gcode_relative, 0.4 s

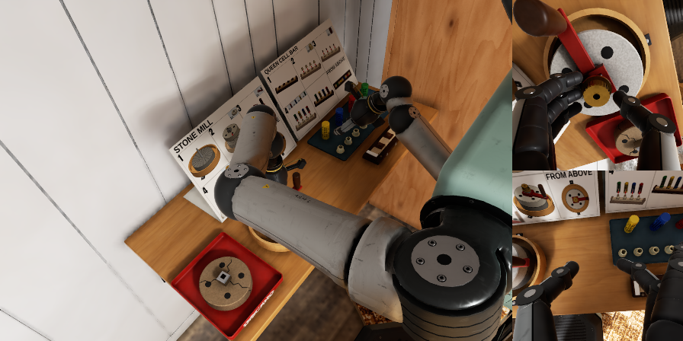R 520 -296 223, 61 -2 -79, -2 -100 1, 48, tips 0 -34 145, 23 96 135, 0 32 147, -23 102 129. L 560 -5 131, -1 -1 -100, -84 55 0, 39, tips 0 29 145, 23 -27 146, 0 -28 147, -23 -28 146. Base. Camera 72 479 1038, 50 -44 -74, -75 -65 -13

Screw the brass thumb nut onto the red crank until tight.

T1 G91 G1 X0.0 Y0.0 Z0.0 A0.0 B0.0 C0.0 S48.5
T2 G91 G1 X-0.4 Y-0.8 Z-0.3 A0.1 B0.0 C30.6 S38.9
